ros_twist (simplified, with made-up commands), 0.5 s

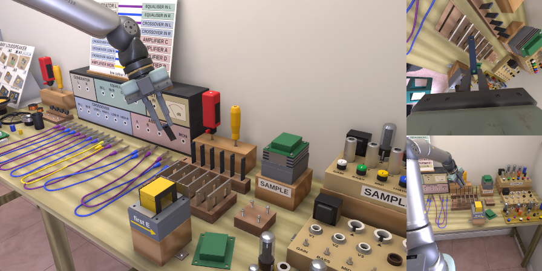R 565 -185 227, 4 -44 -90, 70 -63 33, 15. Camera 22 -727 539, 72 56 -41, 61 -79 -3

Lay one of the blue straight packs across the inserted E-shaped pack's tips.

twist: {linear: {x: -0.129, y: -0.092, z: -0.021}, angular: {x: 0.41, y: -0.40, z: -0.41}}
gripper: {position: 0.000}
